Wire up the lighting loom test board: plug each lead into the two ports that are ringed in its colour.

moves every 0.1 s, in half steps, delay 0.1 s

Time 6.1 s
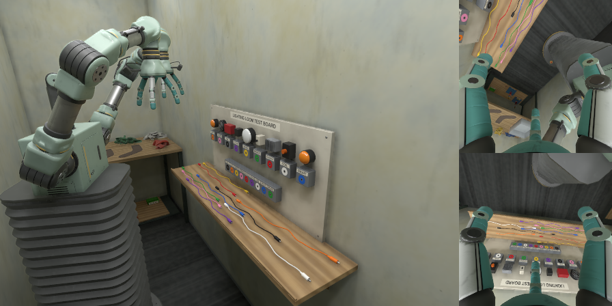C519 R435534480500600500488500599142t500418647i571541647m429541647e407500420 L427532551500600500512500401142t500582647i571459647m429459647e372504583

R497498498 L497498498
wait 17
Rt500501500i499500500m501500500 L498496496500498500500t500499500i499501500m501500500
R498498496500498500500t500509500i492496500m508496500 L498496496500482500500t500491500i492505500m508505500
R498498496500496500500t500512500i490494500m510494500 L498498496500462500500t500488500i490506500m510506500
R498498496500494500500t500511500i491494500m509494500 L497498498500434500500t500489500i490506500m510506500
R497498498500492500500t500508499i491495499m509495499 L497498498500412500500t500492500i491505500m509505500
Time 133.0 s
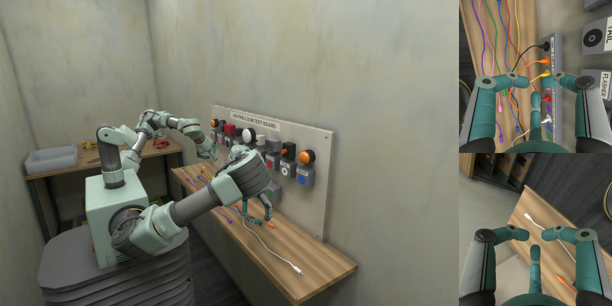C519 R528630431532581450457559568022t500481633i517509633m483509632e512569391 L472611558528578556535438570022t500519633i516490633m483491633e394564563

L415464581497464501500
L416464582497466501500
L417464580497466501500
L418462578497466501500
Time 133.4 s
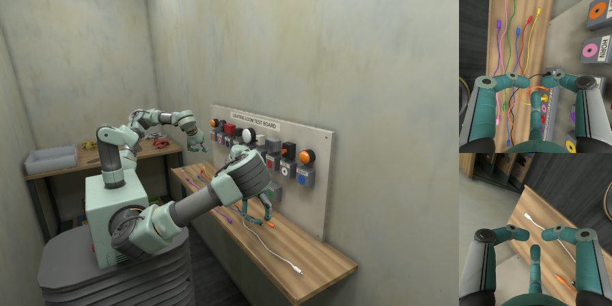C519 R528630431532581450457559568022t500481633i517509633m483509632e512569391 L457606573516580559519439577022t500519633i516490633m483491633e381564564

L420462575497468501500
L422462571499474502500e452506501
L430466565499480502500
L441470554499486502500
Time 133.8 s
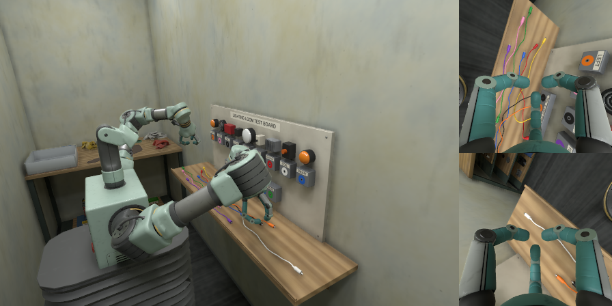C519 R528630431532581450457559568022t500481633i517509633m483509632e512569391 L443599587504581559505441581022t500519633i516490633m483491633e371565564

L457476540e479512505
L470482525502496501500e490514506
hold
hold
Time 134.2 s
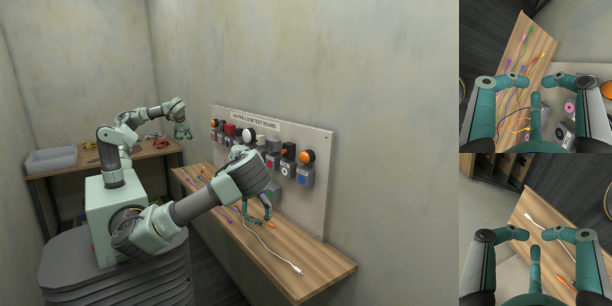C519 R528630431532581450457559568022t500481633i517509633m483509632e512569391 L435596594501581558501442581022t500519633i516490633m483491633e367568565

hold
L499496497
hold
hold
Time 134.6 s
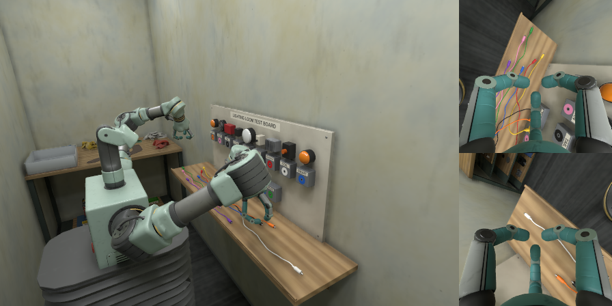C519 R528630431532581450457559568022t500481633i517509633m483509632e512569391 L435596595501581559501441581022t500519633i516490633m483491633e367568565

hold
R500498496 L500496496
R501500494 L501496494
hold
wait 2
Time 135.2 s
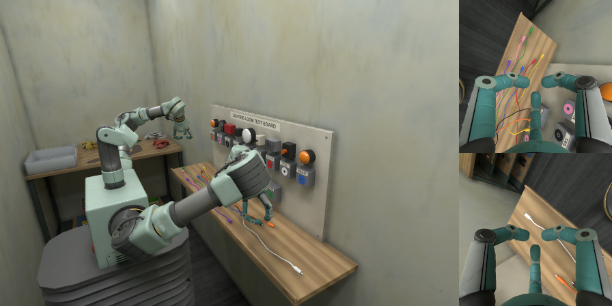C519 R529630430532581450457559568022t500481633i517509633m483509632e512570390 L435596594501581559501441581022t500519633i516490633m483491633e367567565

R499498497
hold
B500502500
B500508500
B500519500
B500531500
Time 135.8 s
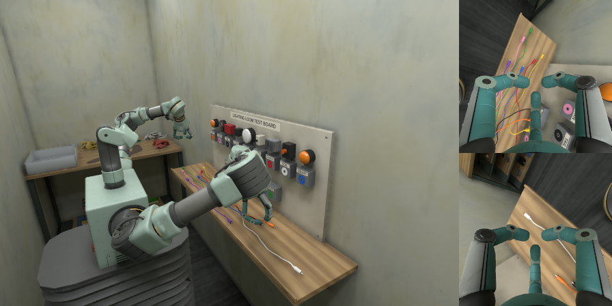C519 R528630432532581451456559568022t500481633i517509633m483509632e510570393 L435595596501581559501441581022t500519633i516490633m483491633e366567567

B499542500
B499551500
B499558500
B500563500
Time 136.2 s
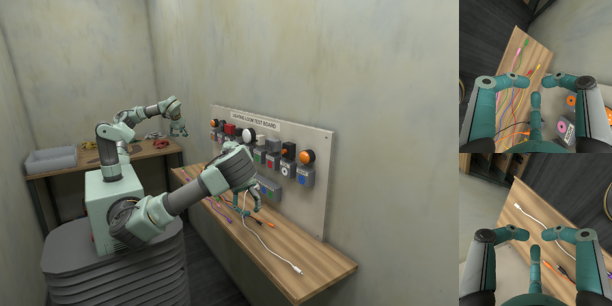C519 R517630450532581450457559568022t500481633i517509633m483509632e501569410 L424596614501581559501441581022t500519633i516490633m483491633e356568585

B500566500
B499567500
B499566500
B499563501
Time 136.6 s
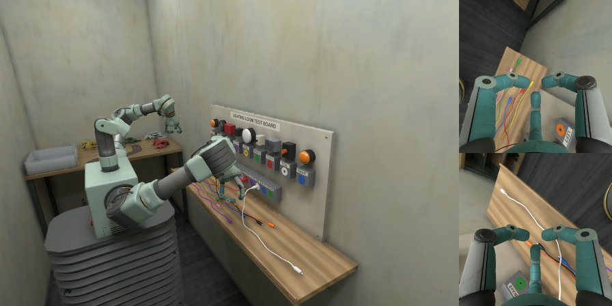C519 R504630474532581450457559568022t500481633i517509633m483509632e487570434 L411596638501581559501441581022t500519633i516490633m483491633e343567608

B500557501
B499550500
L502494492500500500500 B500541500
B500530500
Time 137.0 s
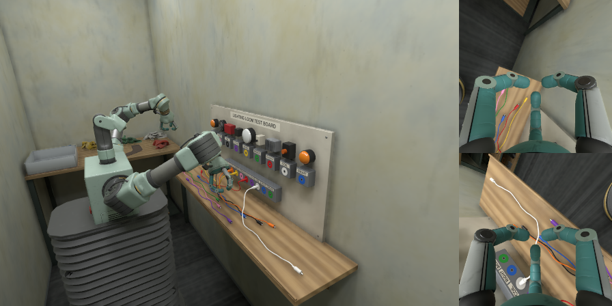C519 R493630493532580450457559568022t500481633i517509633m483509632e477570452 L400596657501581559501441581022t500519633i516490633m483491633e332567627

B500519500
hold
hold
hold
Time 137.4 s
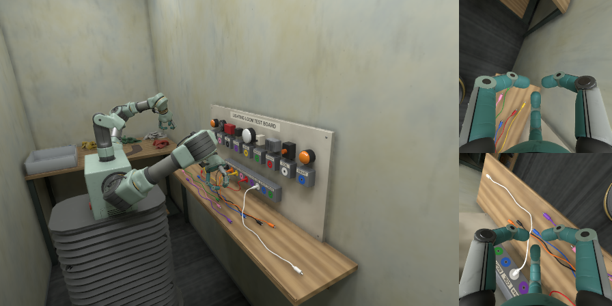C519 R491630497532580450457559568022t500481633i517509633m483509632e474570456 L398596661501581558501442581022t500519633i516490633m483491633e330567631

hold
hold
hold
hold
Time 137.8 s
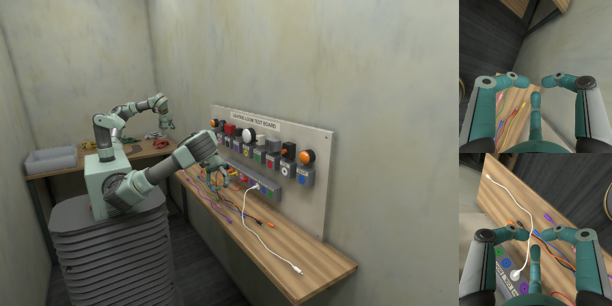C519 R491630497532581450457559568022t500481633i517509633m483509632e475570456 L398596661501581558501442581022t500519633i516490633m483491633e330568631

hold
hold
R500510496
R499526497
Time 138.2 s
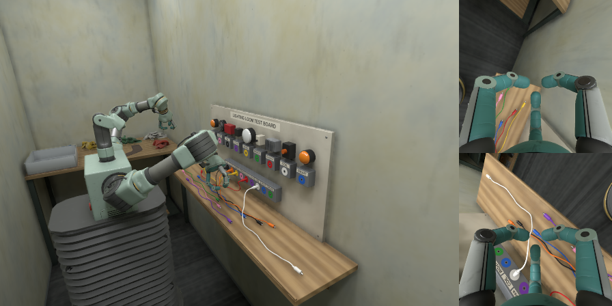C519 R491630497532581450457559568022t500481633i517509633m483509632e475570456 L398596660501581559501441581022t500519633i516490633m483491633e330567631

R500556496
R502580496
R503600495
R505606496
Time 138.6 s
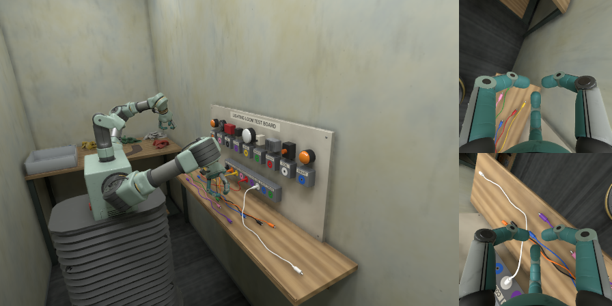C519 R492643496532580450457559568022t500481633i517509633m483509632e479579458 L398596661501581559501441581022t500519633i516490633m483491633e330568631

R509596500502500501500
R518580508
R534554517
R548532524
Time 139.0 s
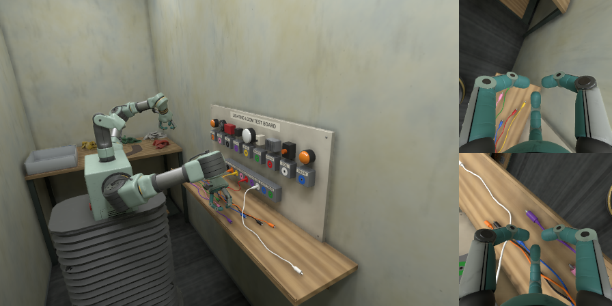C519 R495659498532581450456559568022t500481633i517509633m483509632e483590460 L398596660501581559501441581022t500519633i516490633m483491633e330567631

R557514529
R556504531
R542500523
R526498514
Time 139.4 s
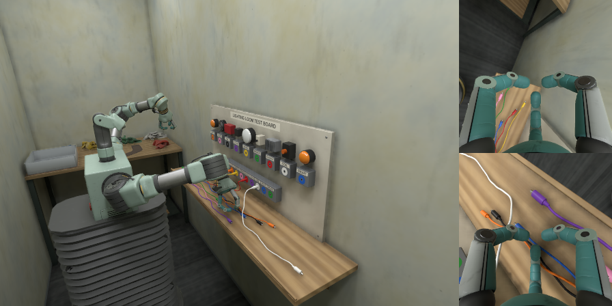C519 R505661503531581450456559568022t500481633i517509633m483509632e484592465 L398596661501581559501441581022t500519633i516490633m483491633e330567631

R515498506
R508498502
hold
R501498498
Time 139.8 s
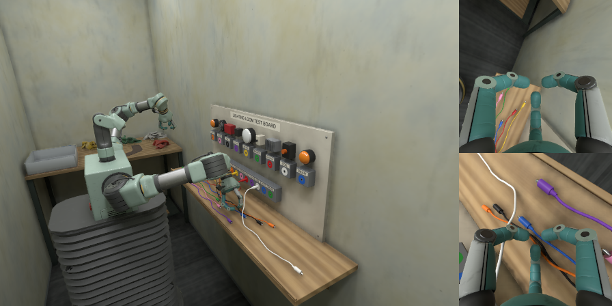C519 R507661504532581451456559568022t500481633i517509633m483509632e484592466 L398596661501581559501441581022t500519633i516490633m483491633e330567631

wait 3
R506498485509500505500
R514496474517498511500
R525496459527498517500
R529498452531496522500
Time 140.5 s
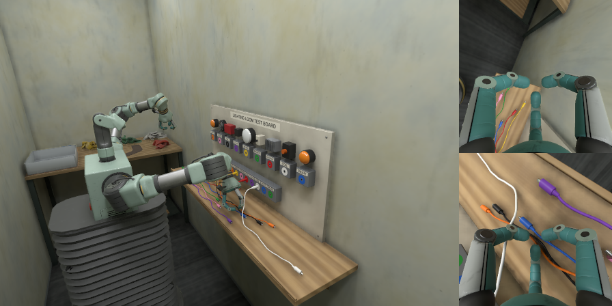C519 R508661502529585456454553571022t500481633i517509633m483509632e484594458 L398596661501581558501442581022t500519633i516490633m483491633e330567631

R528504454531498519500
R523508462525498516500
R513514475 L498498499
R506516485
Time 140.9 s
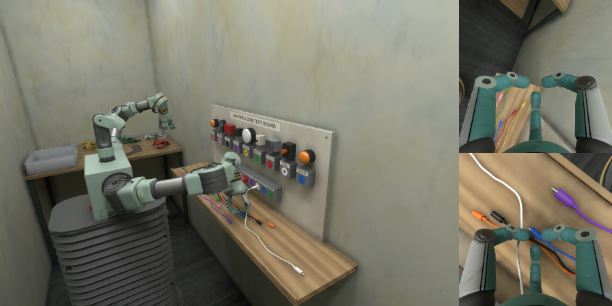C519 R513662495519594472448534578022t500481633i517509633m483509632e484599443 L398596660501581559501441581022t500519633i516490633m483491633e330568631

R495510488502500501500
R486504488
R483498486
R483498489498500499500
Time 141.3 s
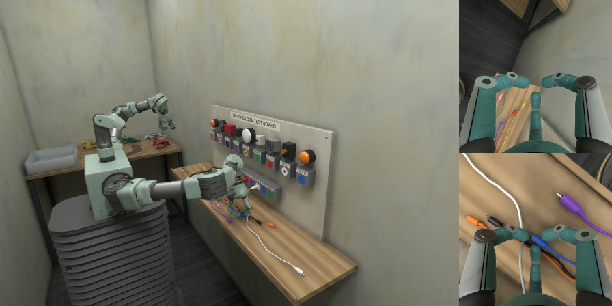C519 R512664493518595473447532579022t500481633i517509633m483509632e484600441 L398596661501581559501441581022t500519633i516490633m483491633e330568631

R489496496493500496500
R492496507485500490500
R492496514475500484500
R490494518470500479500
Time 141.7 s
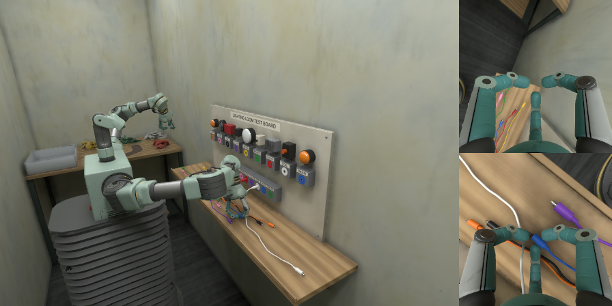C519 R510664493521592468448538577022t500481633i517509633m483509632e484598445 L398596660501581559501441581022t500519633i516490633m483491633e330568631

R491498516470500479500
R492500514474500481500
R495506509483500489500
R495510504
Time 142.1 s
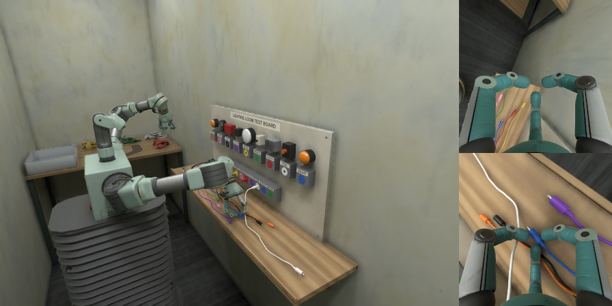C519 R509664496532582453454557568022t500481633i517509633m483509632e485594457 L398596661501581559501441581022t500519633i516490633m483491633e330568631

hold
Rm500502501
Rm500504501
Rm500504502
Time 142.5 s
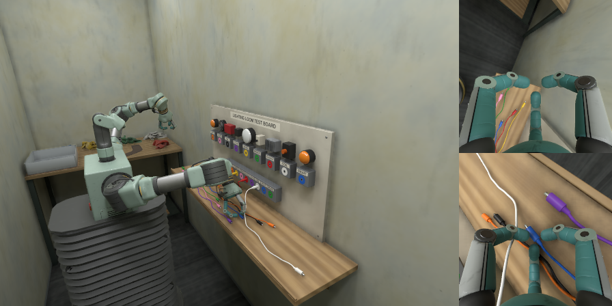C519 R509664496533581452455559567021t500481633i517508632m484507632e485595458 L398596661501581559501441581022t500519633i516490633m483491633e330568631

Ri500502500m500505502
Rt500504500i496499500m503502502
R500504496t500505500i495499500m504500501
R500506496t500505500m505500500
Rt500505500i496498500m505499500
Rt500504500i496498500m505500500
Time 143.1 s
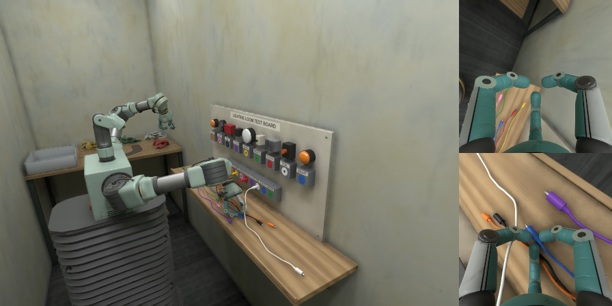C519 R509665497533581452455559567013t500486633i513507632m486505632e485595458 L398596661501581558501442581022t500519633i516490633m483491633e330568631

Rt500499500i496498500m505500500
Rt500499500i499500500m505500500
Rm505499500
Rt500503498i496498497m504500497
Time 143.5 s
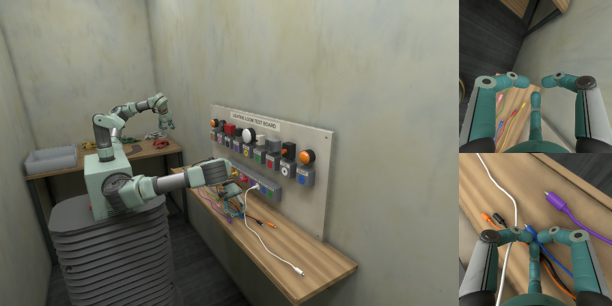C519 R509665496533581452455559567009t500486633i511506633m489504633e485595458 L398596661501581559501441581022t500519633i516490633m483491633e330567631

R498504495t500505498i495498497m505500497
Rm504500497
Rt500503499i495498497m505500497
hold
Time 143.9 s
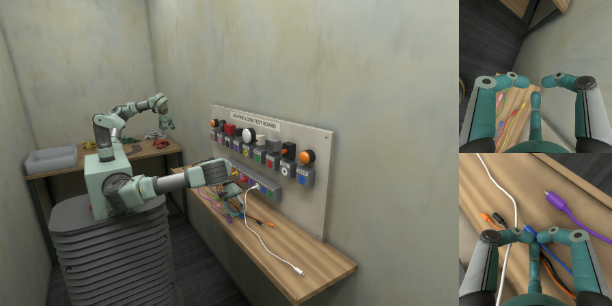C519 R509665496533581452455559567006t500489631i510505632m490503632e485595458 L398596661501581559501441581022t500519633i516490633m483491633e330567631

R500506496
Rt500502500i494497496m505499497
hold
R499508493i493497495m507499496
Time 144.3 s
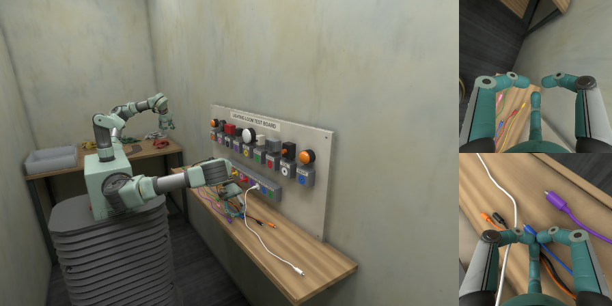C519 R509665497533581451455559567005t500490630i510505632m490503632e485595458 L398596661501581559501441581022t500519633i516490633m483491633e330568631

hold
Rt500501501i495498497m504500498
R499504493
R499500493
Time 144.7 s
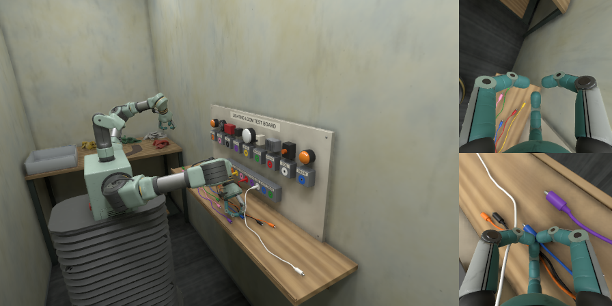C519 R509665497533581452455559567005t500490630i510505632m490503631e485595458 L398596661501581558501442581022t500519633i516490633m483491633e330568631

R498484495
R500466496
R499452497t500501500i494497496m506499497
R499450497t500502499i493497495m507499496
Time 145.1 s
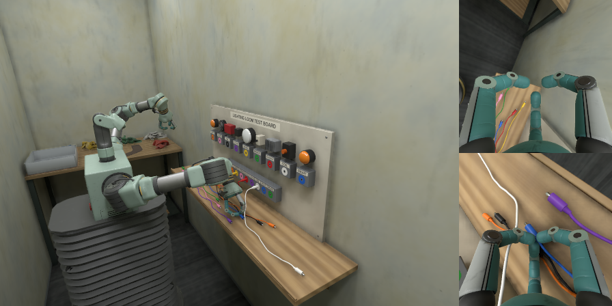C519 R509662496533581451455559567004t500491631i509504632m490503632e484592457 L398596661501581559501441581022t500519633i516490633m483491633e330568631

R497464496t500503499i492497495m508498496
R499482497t500503499i492497495m508498495
Ri491496494m509497494
Rt500503498i490496493m510496493
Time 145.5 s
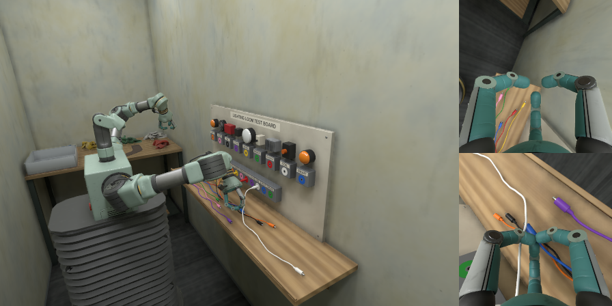C519 R509656496533581451455559567002t500492630i509504632m491503632e483589457 L398596661501581559501441581022t500519633i516490633m483491633e330568631

Rt500504498i489495493m511496493
Ri489495492m512496492
Rt500504498i488495492
R499504497t500505497i488495491
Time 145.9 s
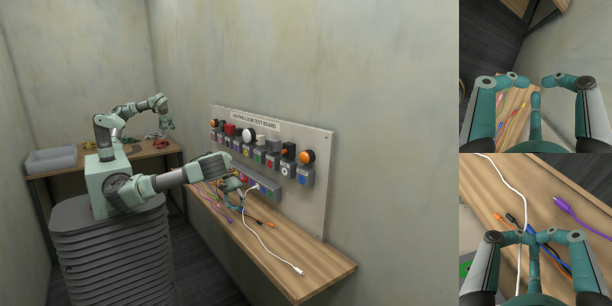C519 R509656496533581451455559567001t500493630i509503633m491503632e483589457 L398596661501581559501441581022t500519633i516490633m483491633e330568631

R499512497m512495491
R499524497
R499530497
R499526497
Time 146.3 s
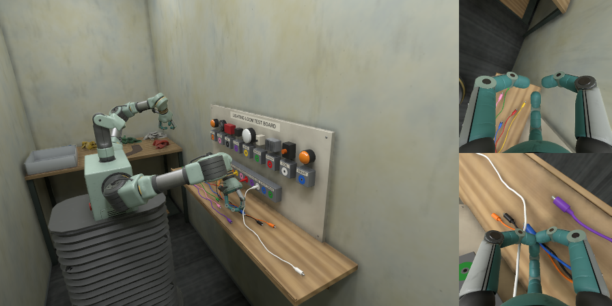C519 R509659496533581451455559567001t500493630i509503633m491503632e484592457 L398596661501581559501441581022t500519633i516490633m483491633e330568631

R498518499
R498510499
R498506499
hold
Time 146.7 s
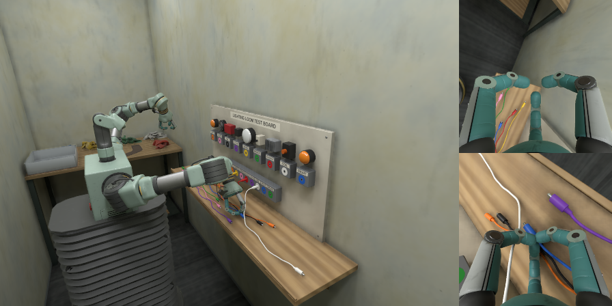C519 R509663496533581451455559567001t500493630i509503633m491503632e484594458 L398596661501581559501441581022t500519633i516490633m483491633e330568631

hold
hold
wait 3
Rt500504498m512495492
Rt500500499i493498494m507498494
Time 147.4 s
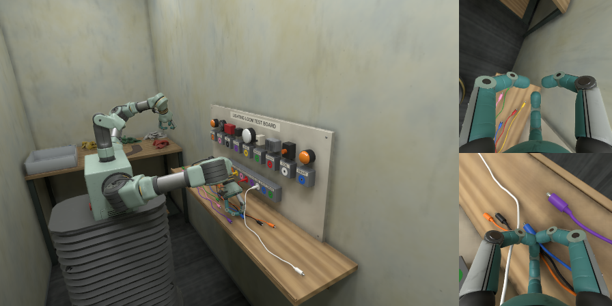C519 R509663496533581451455559567001t500493630i509503633m491503633e484594458 L398596661501581559501441581022t500519633i516490633m483491633e330568631

Rt500493501i502503498m498503498
Rt500488503i507506500m493506500
Rt500488503i508507501m492507501
hold
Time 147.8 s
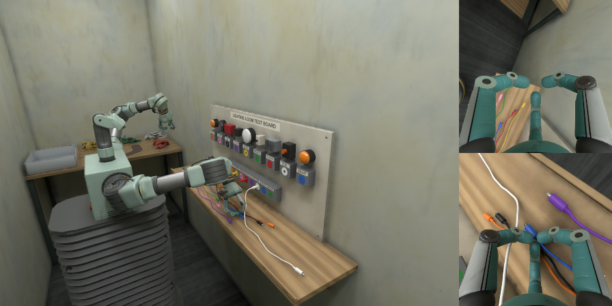C519 R509663496533581451455559567016t500483632i513508632m486507632e484594458 L398596661501581559501441581022t500519633i516490633m483491633e330568631

Rt500498501i503502501m497502501
Ri501500500
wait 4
R498496499
R493488505
R488478514
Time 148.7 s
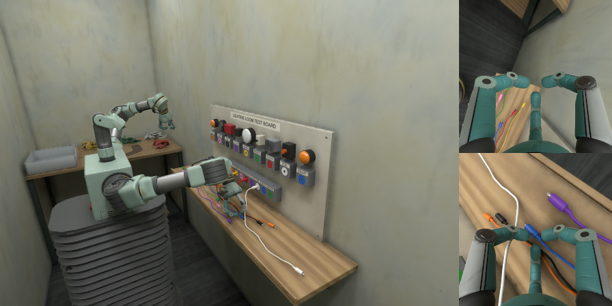C519 R509663496533581451455559567022t500481633i517510633m483509633e484594458 L398596661501581559501441581022t500519633i516490633m483491633e330568631

R480464523
R477456529
R479460525
R486472517
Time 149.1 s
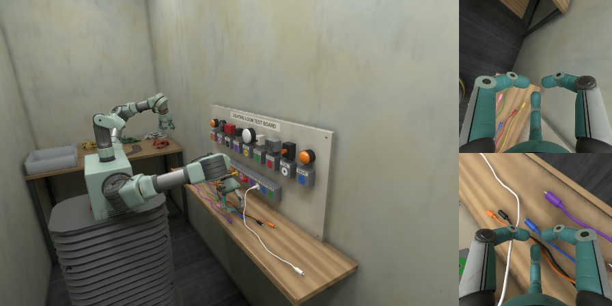C519 R506657501533581451455559567022t500481633i517510633m483509633e483589462 L398596661501581559501441581022t500519633i516490633m483491633e330568631

R492482507
R496490503
hold
R498496499
